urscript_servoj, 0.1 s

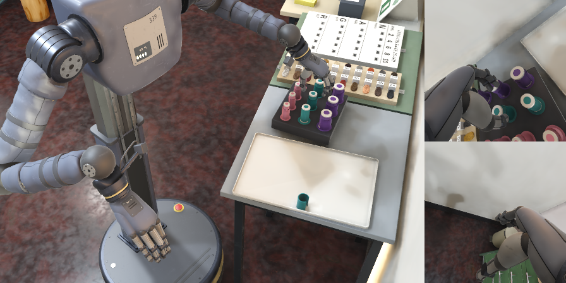R joints -10 41 5 136 31 -84 25, 404 -304 283, 0 0 -100, 100 0 0, 96, tips 15 -12 123, 21 106 124, 4 106 125, -13 107 122, -28 104 102. L joints -39 39 28 112 31 -50 25, 332 521 157, 0 2 -100, -91 -42 -1, 55, tips 15 -11 124, 24 -81 125, 6 -81 125, -10 -40 65, -22 -39 59. Torso joints 915. Base. Camera 946 -647 1234, -48 50 -72, 74 67 -3
servoj([-0.1740, 0.7077, 0.0898, 2.3811, 0.5352, -1.4721, 0.4403]) # right
rq_move(0) # right
set_thumb([0.015, -0.012, 0.123]) # right
set_index([0.021, 0.106, 0.124]) # right
set_middle([0.004, 0.106, 0.125]) # right
set_ring([-0.013, 0.107, 0.122]) # right
set_little([-0.028, 0.104, 0.102]) # right
servoj([-0.6835, 0.6865, 0.4820, 1.9498, 0.5394, -0.8787, 0.4413]) # left
rq_move(109) # left
set_thumb([0.015, -0.011, 0.124]) # left
set_index([0.024, -0.081, 0.125]) # left
set_middle([0.006, -0.081, 0.125]) # left
set_ring([-0.010, -0.040, 0.065]) # left
set_little([-0.022, -0.039, 0.059]) # left
set_torso([0.915])
set_base([0.000, 0.000, 0.0000])

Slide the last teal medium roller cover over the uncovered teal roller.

servoj([-0.1745, 0.7073, 0.0896, 2.3821, 0.5343, -1.4724, 0.4406]) # right
servoj([-0.6572, 0.7476, 0.3908, 1.9516, 0.5993, -0.8304, 0.3578]) # left
set_middle([0.006, -0.082, 0.125]) # left
set_ring([-0.010, -0.040, 0.066]) # left
set_little([-0.021, -0.039, 0.060]) # left
